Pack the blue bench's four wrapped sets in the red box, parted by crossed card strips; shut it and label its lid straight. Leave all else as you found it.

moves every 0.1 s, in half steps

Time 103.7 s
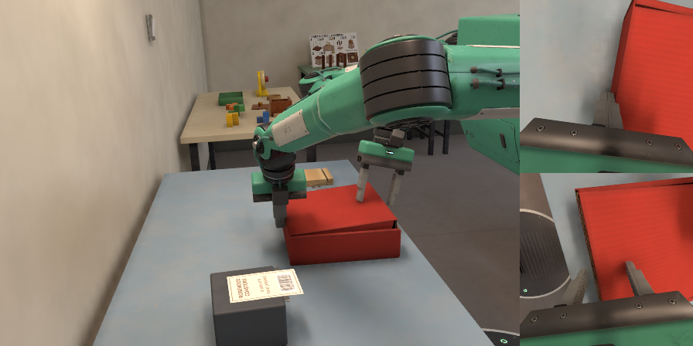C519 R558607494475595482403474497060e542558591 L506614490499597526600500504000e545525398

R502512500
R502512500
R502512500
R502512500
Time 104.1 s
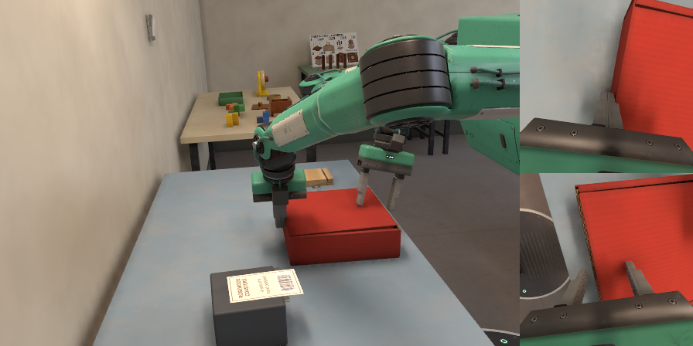C519 R558609494475595482403474497060e542560591 L506614490499597526600500504000e545525398

R502512500
R502512500
R502514500
R502514500
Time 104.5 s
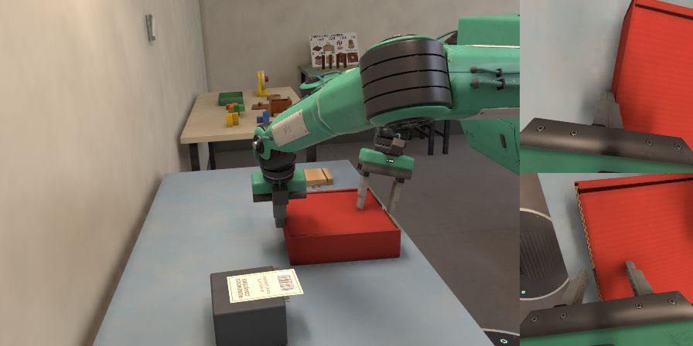C519 R558611494475595482404474497061e542561591 L506614490499597526600500504000e545525398

R502498500
hold
hold
hold
hold
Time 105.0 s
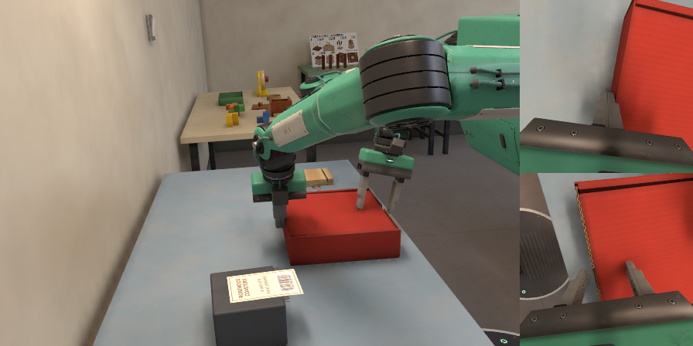C519 R558611494475595482403474497060e542561591 L506614490499597526600500504000e545525398

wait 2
R502492500e500492502 L502490500e498496502
R502478500e500478502 L502476500e498482502
R502460500e500464502 L502460500e498468502
R502450500e500456502 L502450500e500460500
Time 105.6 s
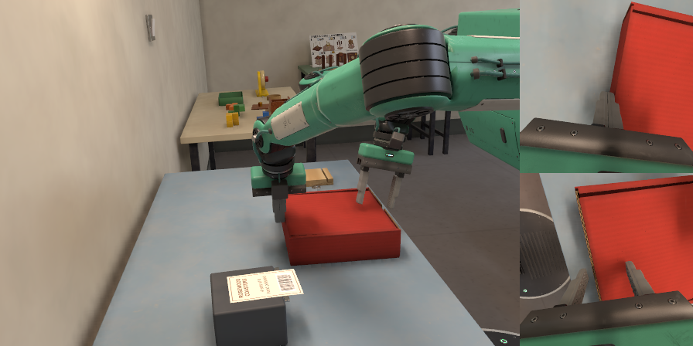C519 R558607494476595482403475497060e542557591 L506610490499597526600500504000e545521398

R502446500e500452502 L502446502e500458500
R502450500e500454502 L502450502e498458502
R502452500e500454502 L502452500e498458502
R502456500e500456502 L502454500e498460502
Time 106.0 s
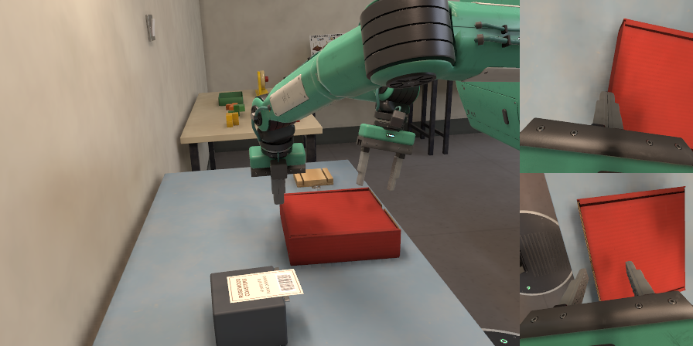C519 R558596494476595482403475497060e542547591 L506599490499597526600500504000e546511398

R502456500e500458502 L502456500e498460502
R502458500e500462502 L502458500e498464502
R502462500e502464502 L502462500e498466502
R502464502e503462504 L502464500e498466502
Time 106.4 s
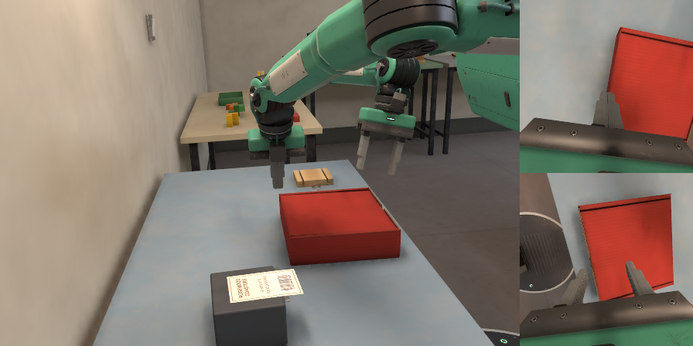C519 R558587494476595482403475497060e542538591 L506590490499597526600500504000e546502398

R502472502e503466504 L502472500e497470505
R502484500e503480504 L502484502e497484505
hold
L502498500
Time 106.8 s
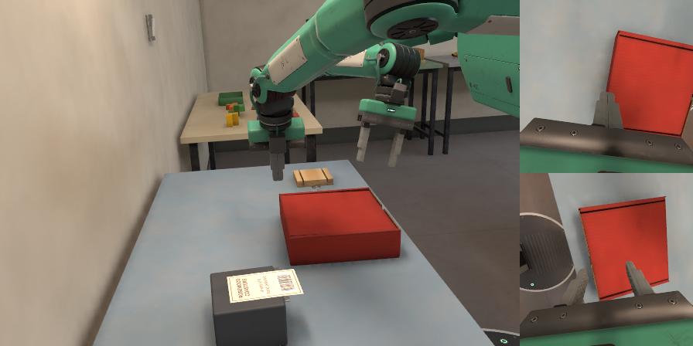C519 R558584494476595482403475497060e542534591 L506586490499597526600500504000e545498399

hold
hold
R489500506497500496492 L506500485497498509500
R472506514495500493500 L511506464495496517511
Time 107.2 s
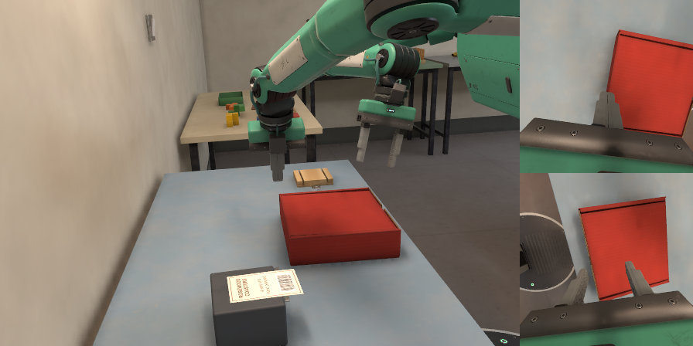C519 R557584494477595482403476497052e543534593 L506587489497597525600502504000e546497398

R449512524492500487492 L515512441492494526500
R434516530489498483500 L517518427489492532518
R424518534489498481492 L516518419487492536500
R423518536487498482500 L518518418487494536507e529514441
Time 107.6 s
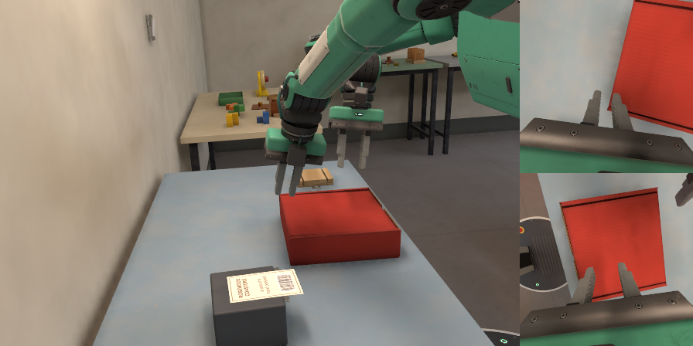C519 R544588500488596475401487497036e549534607 L509590475475595518597524508018e551491389

R420518535487498482492 L515518417490494538500
R424516532489500483500 L515520417490492538508
R443512525492500487492 L516518419488492538500e538556433
R462508518493500493500 L518516418488492538507e544572434
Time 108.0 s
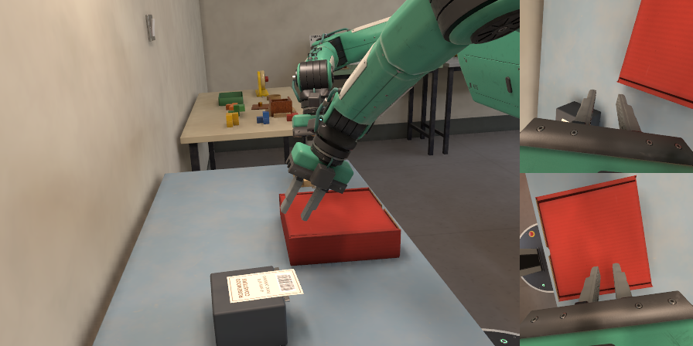C519 R528591507500595467400499497020e554534614 L512595457450586509586550510033e558500374

R481504509495500497492 L519514416488492538500e550572433
L520512418488492538500e557572438
R502498500500500500495 L520512418488492538500e560566442
L520512420488492538500e561564450
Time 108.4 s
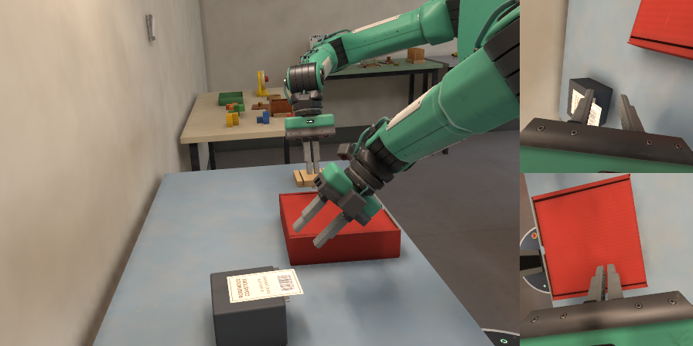C519 R526592508502594465400501497005e555535615 L516598440428569498569572510040e571515360

R502498500500500502497 L518512420488492538500e565560451
L515512427489492536500e559554463
L509508444490494528500e545540475
L506506463493498519500e536534484
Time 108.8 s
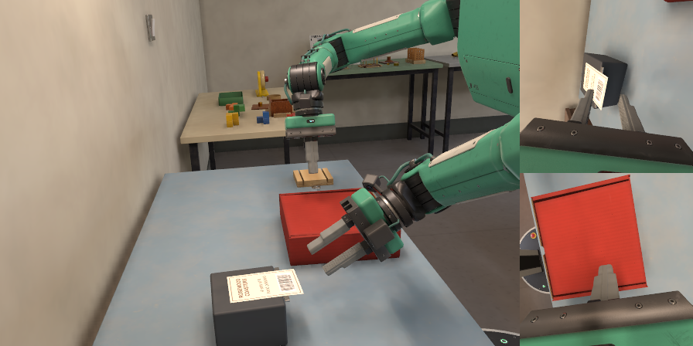C519 R526592508501594466400500497000e555535615 L518601424414549490549587507040e583526352

L503502481e523520490
hold
L502498502
hold
L500498500
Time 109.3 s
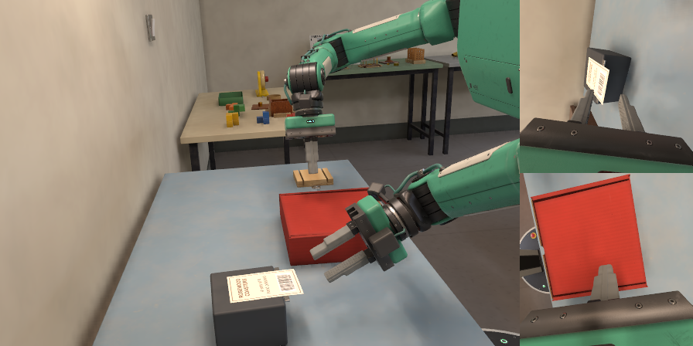C519 R526592508501594466400500497000e555535615 L519602422412545489545589506040e586528350

L485500496
L470502490
L460502490
L458502492
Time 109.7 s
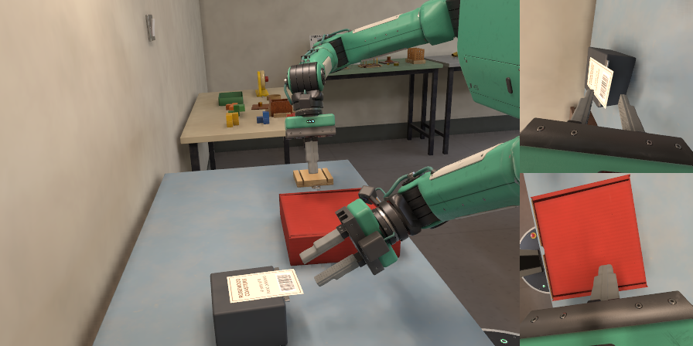C519 R526592508501594466400500497000e555535615 L513602420412545489545589506040e586528351

L467500495
L479500497
L492498499
L498498500
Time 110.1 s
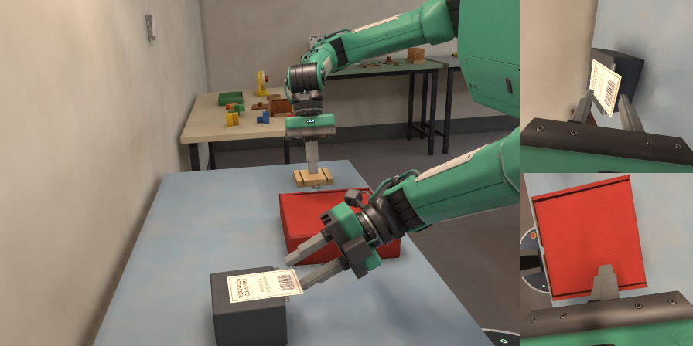C519 R526592508501594466400500497000e555535615 L508603419412546489545589506040e584528352

hold
L502498502500500500492
hold
L502498502500500500492
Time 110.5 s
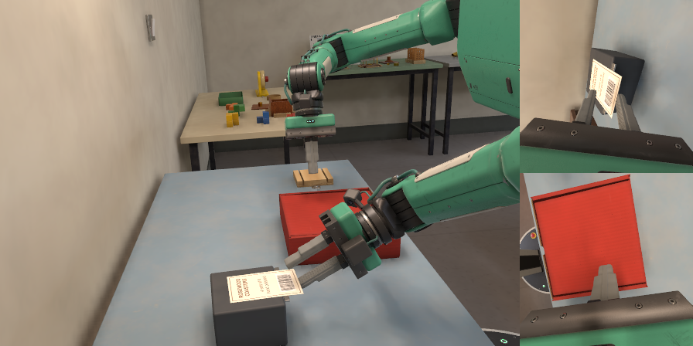C519 R526592508501594466400500497000e555535615 L508603419412546489545589506032e584528352

L502498502500500502492
hold
L502498500500500500492
hold
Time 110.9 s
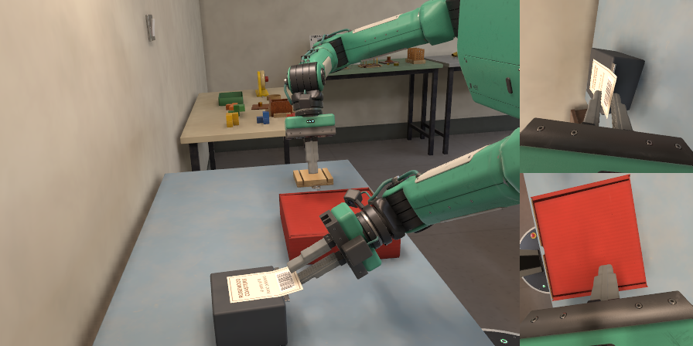C519 R526592508501594466400500497000e555535615 L508603419412545489545589506016e584528352

L502496502500500500493
hold
L502498502500500500497
hold
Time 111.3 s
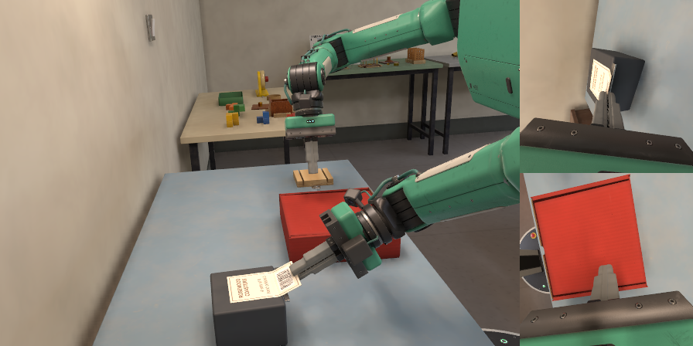C519 R526592508501594466400500497000e555535615 L508603419412545489545589506001e584528352

hold
hold
hold
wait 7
L500498500
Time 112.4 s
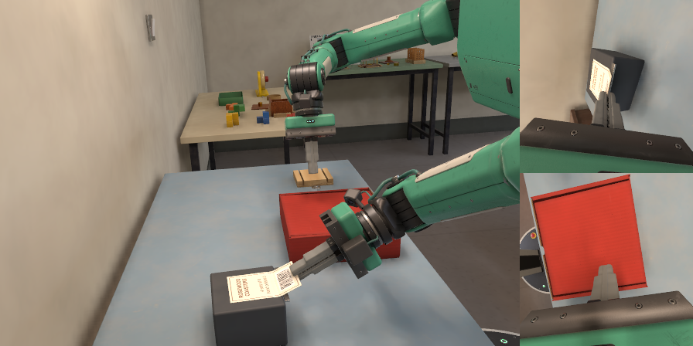C519 R526592508501594466400500497000e555535615 L508603419412545489545589506001e584528352

hold
hold
hold
hold
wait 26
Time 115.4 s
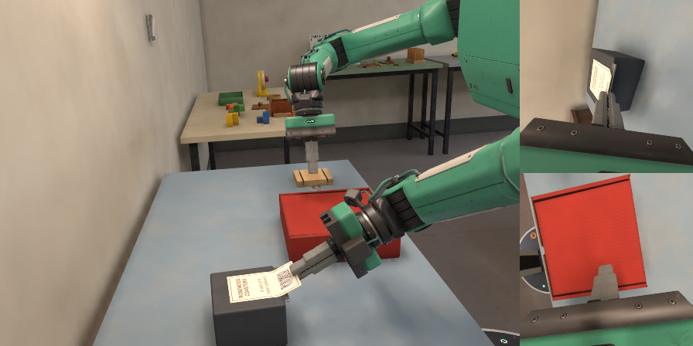C519 R526592508501594466400500497000e555535615 L508603419412545489545589506001e584528352

L502486500e496488501
L502470500
L504452501
L511442504498500500497
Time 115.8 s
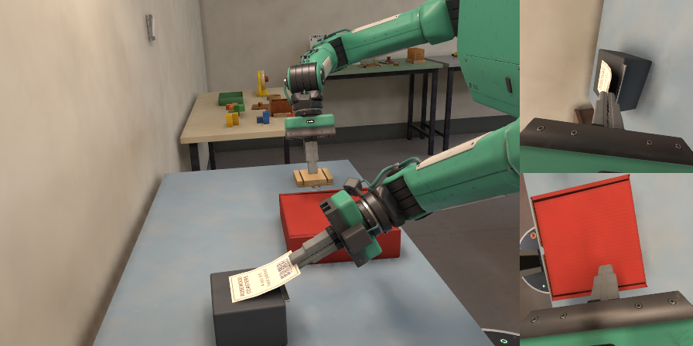C519 R526592508501594466400500497000e555535615 L508596419412545489545589506000e585524351

L516434514
L523440531500502500500e496478499
R500498502 L534462560e467494519
L542484589500504500500e440516544
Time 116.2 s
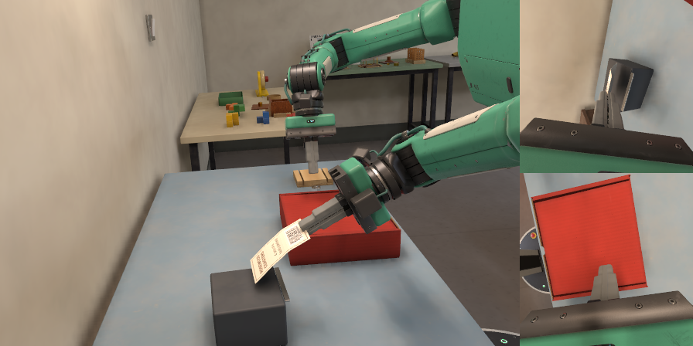C519 R526592508501594466400500497000e555535615 L514586428412545490545589505000e584521351

L547498604e426536560
L547500606500504500500e424540571
L549502606e423546581
L549502606500504500500e427548590
